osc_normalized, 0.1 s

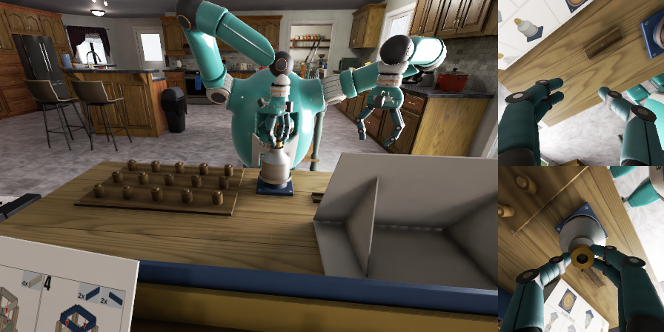R 342 -18 168, 1 0 -100, -78 62 -1, 25, tips 0 -21 145, 12 21 146, -12 21 146. L 421 265 205, 1 0 -100, -65 -76 0, 52, tips 0 35 146, 12 -34 147, -12 -34 147. Base. Camera 1097 -114 423, -91 0 -42, 0 100 0

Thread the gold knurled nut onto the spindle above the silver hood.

[-0.001, -0.004, 0.000, 0.004, 0.007, -0.261, 0.83, 0.000, 0.000, 0.000, 0.000, 0.000, 0.000, 0.000, 0.000, 0.000, 0.000, 0.000, 0.000, 0.000, 0.000, 0.000, 0.16, 0.000, 0.000, 0.000, 0.000, 0.000, 0.000, 0.000, 0.000, 0.000, 0.000, 0.000, 0.000]
